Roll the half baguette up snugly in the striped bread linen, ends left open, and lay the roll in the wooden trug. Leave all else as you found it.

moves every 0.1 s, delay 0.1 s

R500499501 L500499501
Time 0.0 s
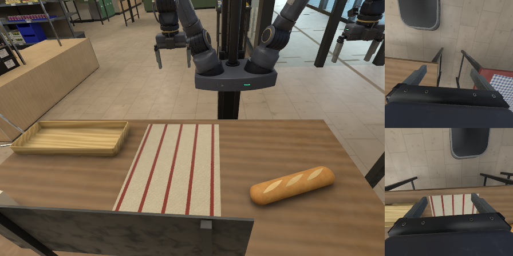C539 R476580449500600500600500495110e472500525 L649582441500600500600500495110e634501515

B502498500
B507492499
B514483498
B522474497
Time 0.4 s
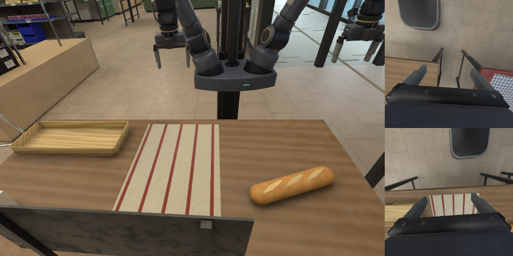C539 R473580447500600500600500495110e468500522 L646582439500600500600500495110e631501512

B528467497
B534460497
B538455496
B542451495
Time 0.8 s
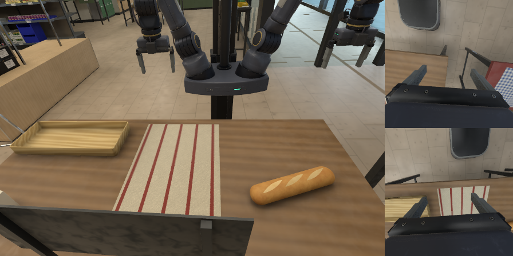C539 R455580435500600500600500494110e452500510 L628582425500600500600500494110e614501499

R499500501 B544447495
B545446495
B545446495
B543449495
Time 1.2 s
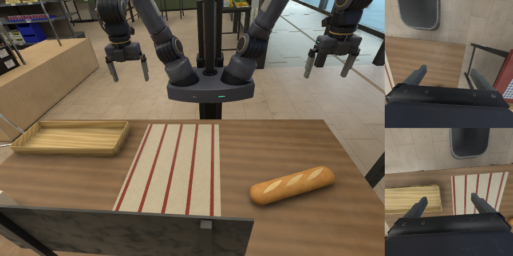C539 R430580419500600500600500492110e428500494 L603582406500600500600500492110e590501480

B539454495
B535459495
B530465496
B525470497
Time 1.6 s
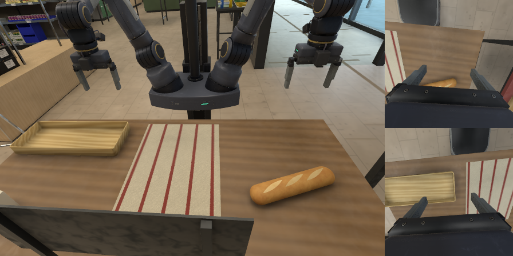C539 R410580407500600500600500491110e409500482 L583581392500600500600500491110e571501466

B518478498
B511487499
hold
hold
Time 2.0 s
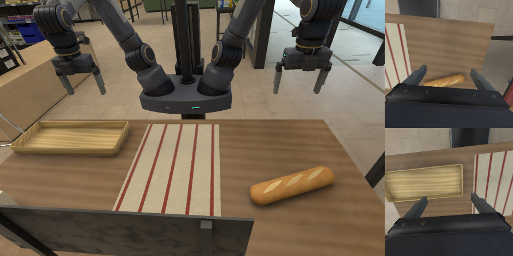C539 R403580402500600500600500491110e402500478 L575581387500600500600500490110e564501461

hold
hold
hold
hold
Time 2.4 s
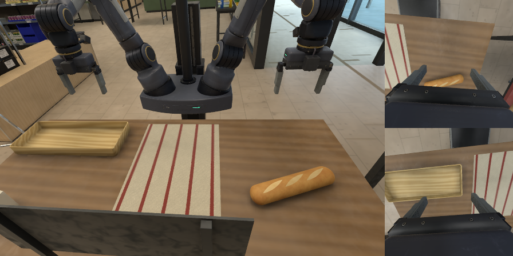C539 R403580402500600500600500491110e402500478 L576582387500600500600500491110e564501461

hold
L499502497500504500476
L498506491500509500500
L497511482500515500500
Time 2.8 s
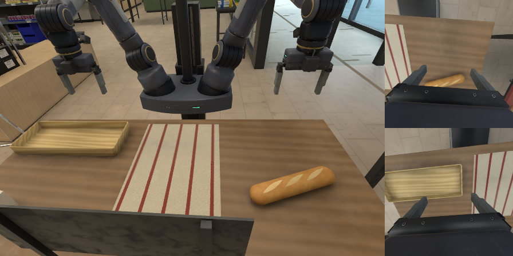C539 R403580403500600500600500491110e402500478 L575583385500600500599500484110e565501459

L496514475500521500500
L495517471499525500500
L494518469499527500500
L494519468499528500500
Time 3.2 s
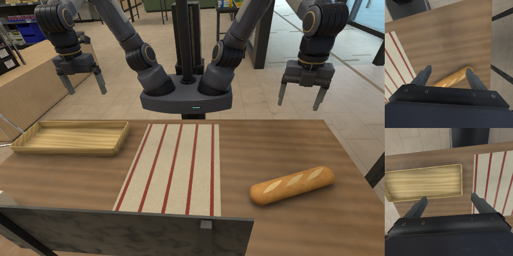C539 R403580402500600500600500491110e402500478 L573590373500600500588500452086e566505447

L494519468500527500500
L494519469500527500500
L494518469499527500500
L494519468499528500500
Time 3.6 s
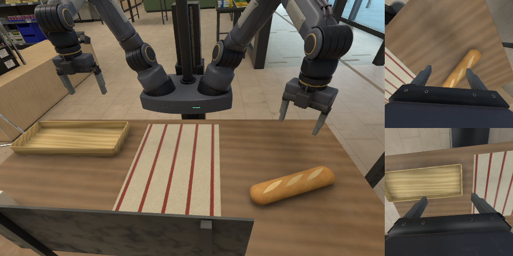C539 R403580402500600500600500491110e402500478 L570598359500600501562501422086e568513433

L495520468499527500500
L495522470499523500500
L495526471499519500500
L495530474499512500500
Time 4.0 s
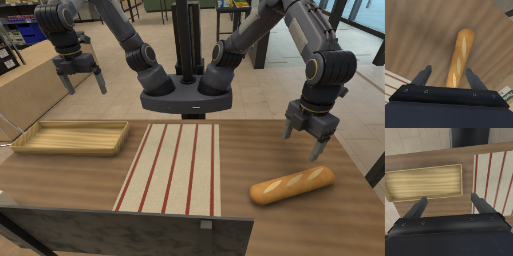C539 R403580402500600500600500491110e402500478 L568608346500600500532501405086e568523420

L496531478499506500500
L497526484
L498518490
L499508496
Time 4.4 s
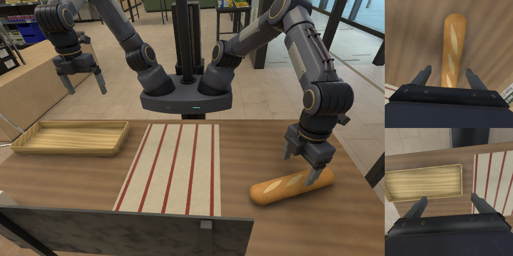C539 R403580402500600500600500491110e402500478 L566618339500600500526500404086e568531413

hold
hold
L500499501
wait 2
L499498502
hold
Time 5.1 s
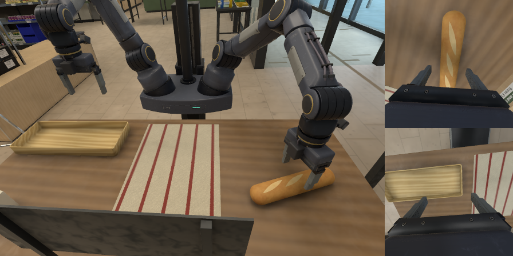C539 R403580402500600500600500491110e402500478 L566620338500600500527500404086e567532411

hold
hold
L500505501
L500512500500501500500
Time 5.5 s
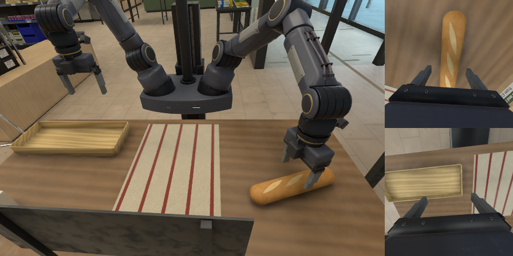C539 R403580402500600500600500491110e402500478 L566620338500600500527500404086e567532411

L501521500
L501526500500500499481
L500528501
L499525501
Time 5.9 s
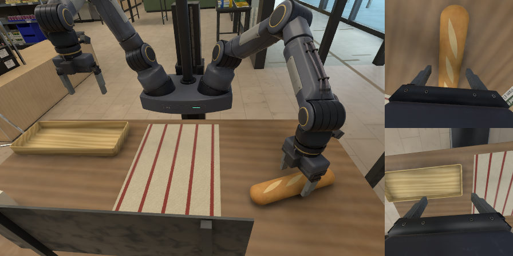C539 R403580402500600500600500491110e402500478 L566630338500600500526500403085e568537408

L500517501
L500510501
L500504501
hold
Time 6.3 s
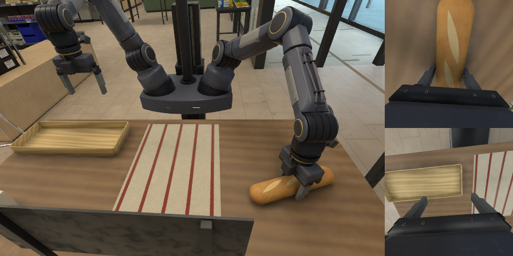C539 R403580402500600500600500491110e402500478 L566636338500600500526500403067e568539407

hold
L500499501500500500497
L500499500500500500496
hold
L500499501
hold
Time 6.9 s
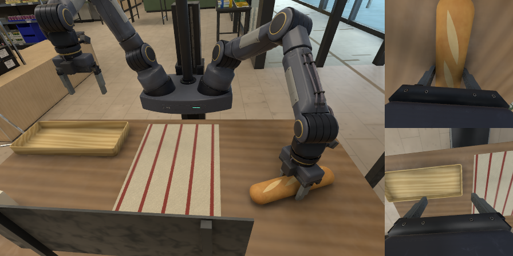C539 R403580402500600500600500491110e402500478 L566636338501600500526500403064e568540407

L500499501500500500497
hold
hold
L500499501500500500497
hold
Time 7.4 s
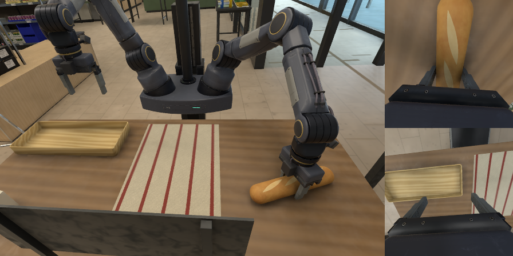C539 R403580402500600500600500491110e402500478 L566636338500600500526500403060e568540407

hold
hold
R503500502500497500460 L500494501500500500497
R507501504500494500460 L499488502500501500496
R513503507500489500460 L493482504
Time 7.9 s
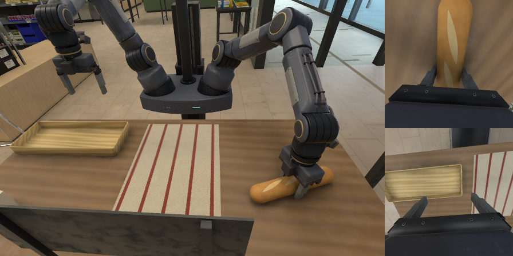C539 R404581403500600500600500494110e403500478 L566635338500600501526500403057e568539407

R517506509500484500500 L485479508500502500500
R521511511500481500460 L471482514500503500500
R524516512500479500460 L458489520500504500500
R524519512500478500460 L449495524500506500500
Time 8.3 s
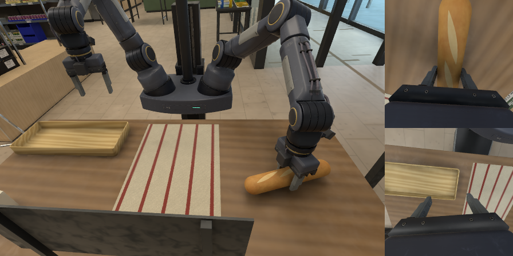C539 R412584406500600500599500517073e403500480 L558628342500600500523500403055e564531411

R525521512500477500466 L445497526500506500500
R525522512500477499500 L444498528500506500500
R525522512500478499500 L445499528500506501500
R526522512499478500500 L443499528500507501500
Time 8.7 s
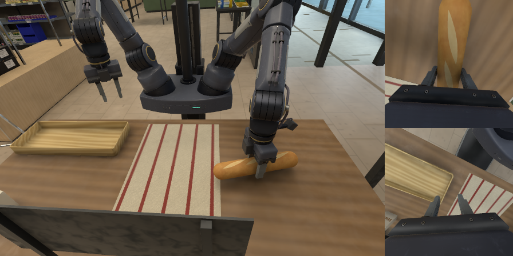C539 R422593410500600501588500548036e403500477 L535627353501600500514500401055e557523414

R525521512499478500500 L444499527500506500500
R526522512500477499500 L442499528500506500500
R525521512500477499500 L443499528500507500500
R525521512500478500500 L444498527500507501500e477497497
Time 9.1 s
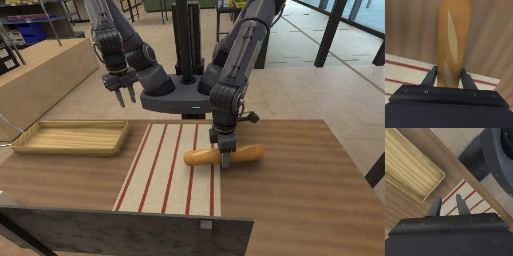C539 R433603415500600500567500574036e403501472 L512627365501600500505500400055e546519415

R525521512500478500500 L444498527500506501500
R526522512500478500500 L444499527500506500500
R525522512500478500500 L446500527501506500500
R523522511500480500500 L456504522501505500500
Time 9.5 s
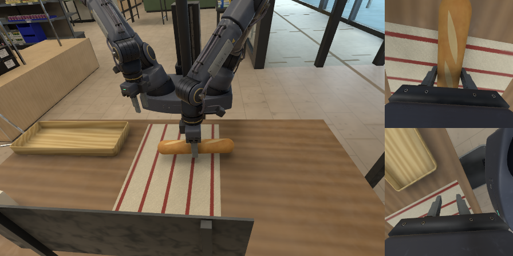C539 R443611419500600500544500590036e403502464 L491627375500600499497499400055e538518414

R521522510500482499500 L467508517500504501500
R519521508500484499500 L481514510
R515519507500487500500 L492517505
R511515505499491500500 L499515502
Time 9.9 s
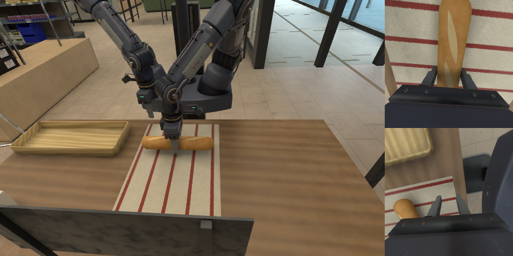C539 R452621422500600500516500599036e408506449 L476632383500600500491500400055e527521412

R507510504499495500500 L501509500
R503505503500498500500 L501504501
hold
hold
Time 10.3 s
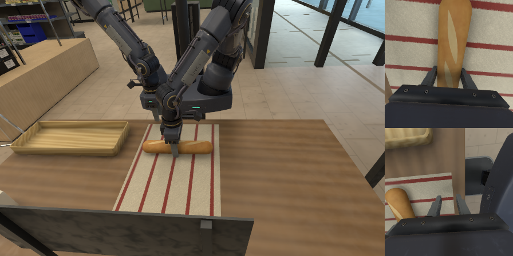C539 R455625424500600500509500600036e409507445 L476636383500600500491500400055e526523410

hold
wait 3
R501498501
hold
R500499501
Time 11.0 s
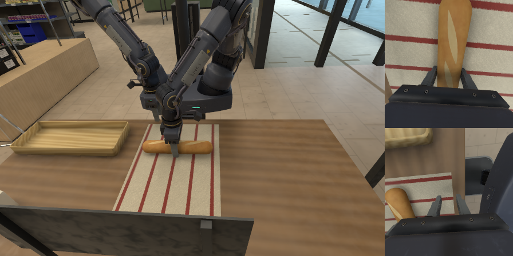C539 R455625423500600500509500600036e409507446 L476636383500600500491500400055e526523411

hold
R500500501 L500500501500500500527
hold
hold
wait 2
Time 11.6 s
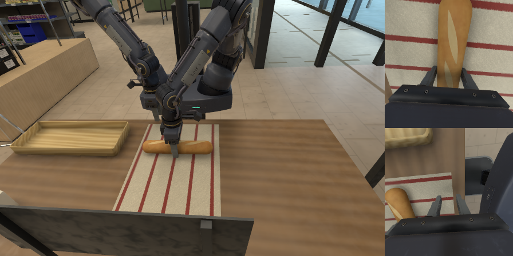C539 R455625423500600500509500600036e409507445 L476636383500600500491500400073e526523410

hold
L501498500
L501492500
R500501501 L501485501
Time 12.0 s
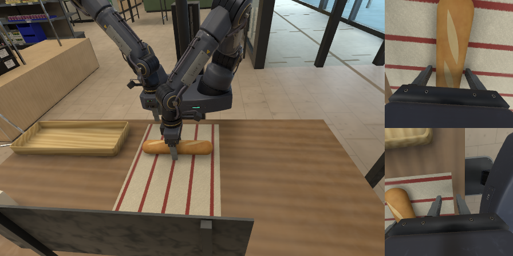C539 R455625423500600500509500600036e409507445 L476635383500600500491500400082e526522411

R501502501 L501474503
R501502501 L504467506500501500460
R501502500 L512470515500501500460
R501503500 L521478526500500499460
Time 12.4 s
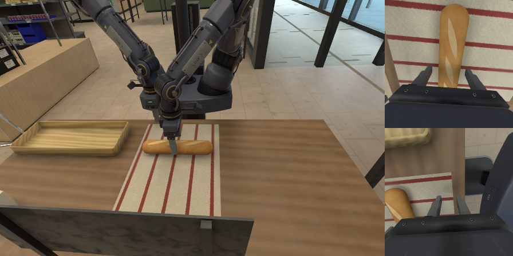C539 R455626423500600500509500600036e410507444 L477624384499600500490500400082e532516417

R501503500 L530489537500499499460
R500503500 L536497545500500500474
R500504500 L539506548500500500500
R501505501 L537513547
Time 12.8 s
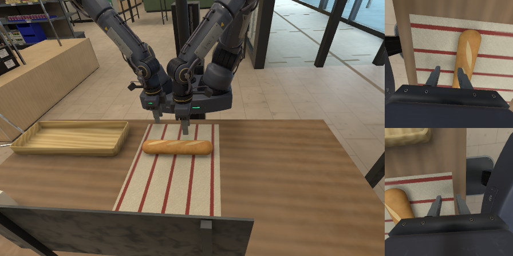C539 R455628423500600500509500600036e410508442 L491621400500600499491499400042e542507429

R501506501 L531519542
R501508501499499500500 L525523537
R500512502 L518524528
R500515502 L511522519
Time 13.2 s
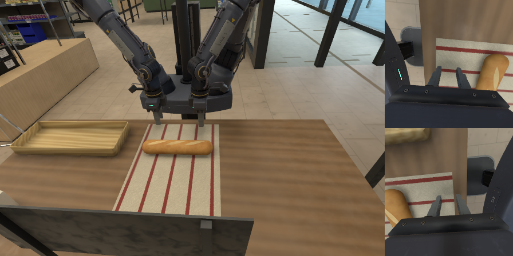C539 R455630423500600500509500600036e412509440 L502628414500600499491499400036e544505432

R500513502 L505516509
R500509502 L502510505
R500505502 L500505502
hold
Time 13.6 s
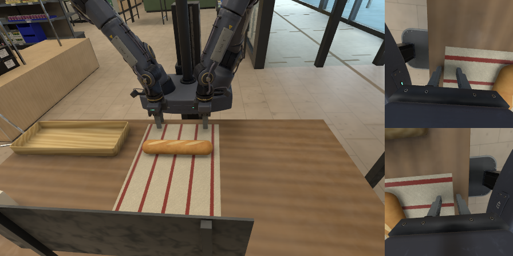C539 R455636424500600500508500600036e415511435 L506636419500600500491500400036e539507429

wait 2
L500500501
R500500502501500500500 L499500502
L498501502501499500500
R500501501 L499501502
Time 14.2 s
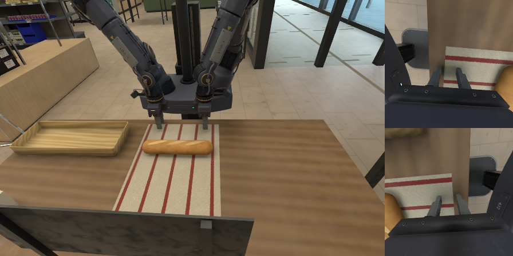C539 R455636424500600500508500600036e415511435 L505636420500600500491500400036e538507428

R500501501 L500501501
R500501501
R500500501500500499464 L500501501499500500464
hold
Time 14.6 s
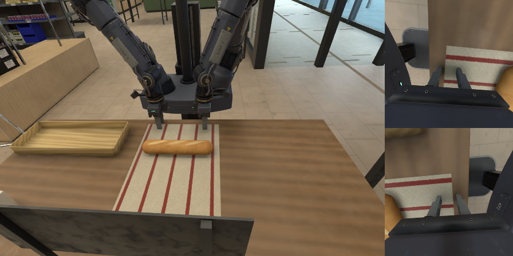C539 R455637424500600500508500600036e415512435 L505636420500600501492501400036e538507428

hold
hold
hold
hold
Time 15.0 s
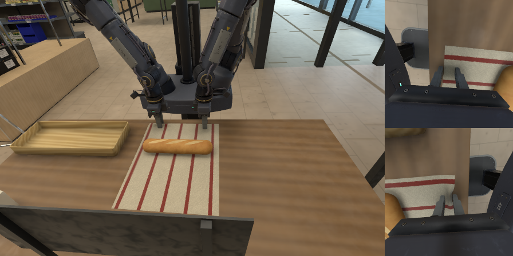C539 R455637424501600500508500600005e415512435 L505637420500600499492499400015e537507428

R500501501
L501500501
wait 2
R500500501 L500501501
hold
R500501501
hold
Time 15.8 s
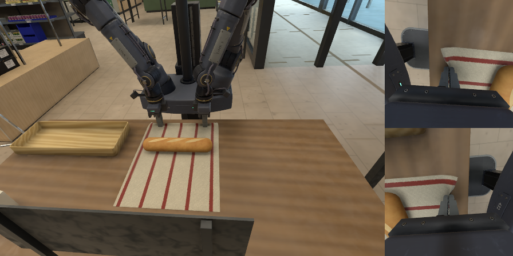C539 R455637424501600500508500600003e415512435 L505636420500600500492500400002e537507428

hold
L500500501
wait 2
R500495499 L500495499
R500488497500500501500 L500489497
R500477492499501501500 L500478492501500500500
R499468486 L500470486
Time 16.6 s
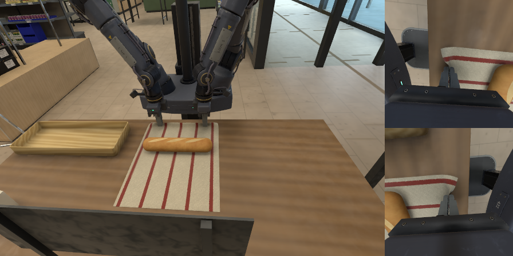C539 R455633423500600500508500600003e412510439 L505633419500600500492500400002e542506431

R498462478 L499464477
R498462469 L497463469
R498466459 L497466459
R497474453 L497474453
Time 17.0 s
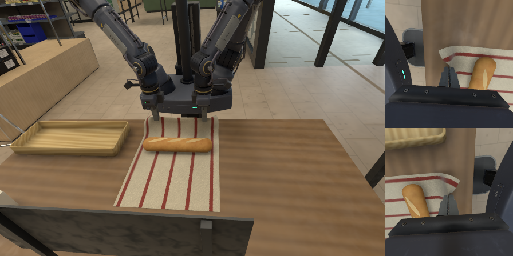C539 R454618412500600500509500600002e407507446 L504619408500600501492501400002e550504437

R496486447 L497487447
R496498446 L496499446
R497512452 L497513452
R497521459 L497521459
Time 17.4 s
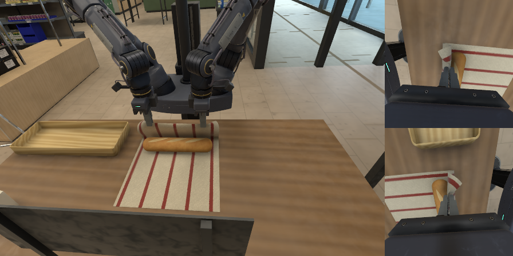C539 R452614390500600500509500600003e407514436 L502615386500600501492501400002e547510426

R498526470 L499527470
R498526479 L499526480
R499521488 L499521488
R500513494 L500513494
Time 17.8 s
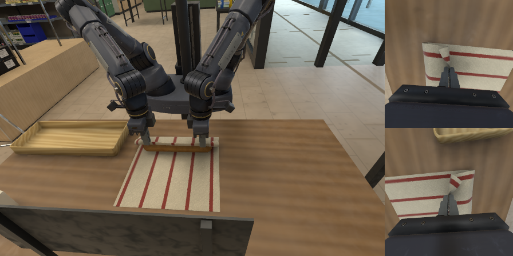C539 R451625378500600500509500600003e409521426 L501625374500600501492501400002e544518416

R500506498 L500506498
hold
hold
hold
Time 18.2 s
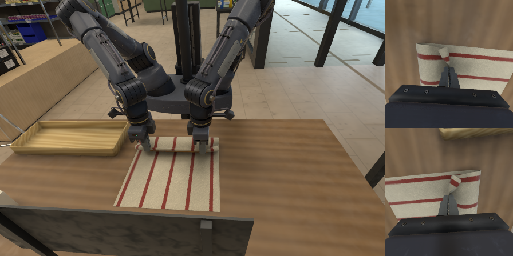C539 R451627377500600500509500600003e409522425 L501628372500600501492501400002e543519414

R500499501500500500522 L500499501500500500522
hold
hold
hold
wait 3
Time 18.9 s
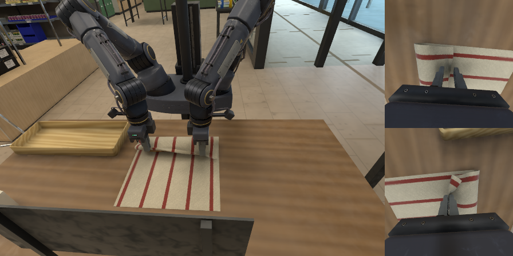C539 R451627377500600500509500600003e409522425 L501628372500600501492501400024e543519415

hold
hold
hold
R500498498500500500512 L500498498500501500512
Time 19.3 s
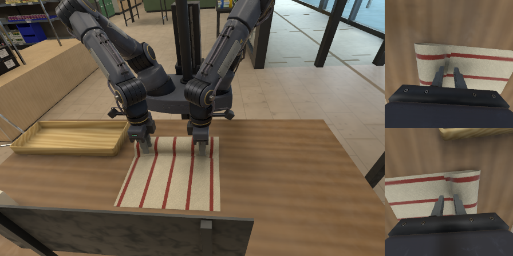C539 R451627377500600500509500600024e409522425 L501628372500600501492501400024e543519415

R500496493 L500495493
R500494483 L499492483499500500500
R499493471500499500500 L498491471
R498495460 L498494460
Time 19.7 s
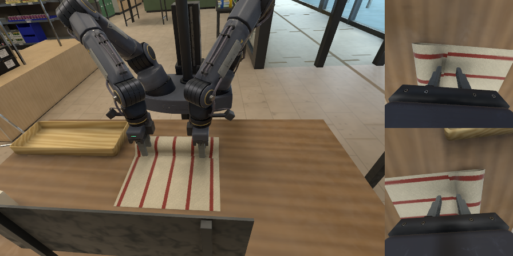C539 R451625372500600500509500600036e410525422 L500626367500600500491500400036e543521413

R497500451 L498499451
R497505446 L497505447
R497508444 L496508444
R497511446 L496510446
